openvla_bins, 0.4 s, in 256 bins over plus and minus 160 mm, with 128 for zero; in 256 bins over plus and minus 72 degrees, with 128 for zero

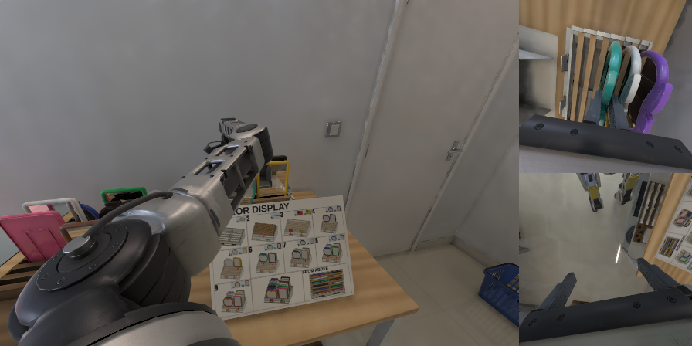R 295 151 48, 0 91 42, -57 -35 74, 110. L -112 20 722, 0 90 43, -19 -42 89, 15. Base. Head 55 25. Camera 562, 0 -91 -42

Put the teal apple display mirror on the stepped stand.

128 128 128 128 128 128 255 129 144 135 128 128 128 0 128 128 128 128 128
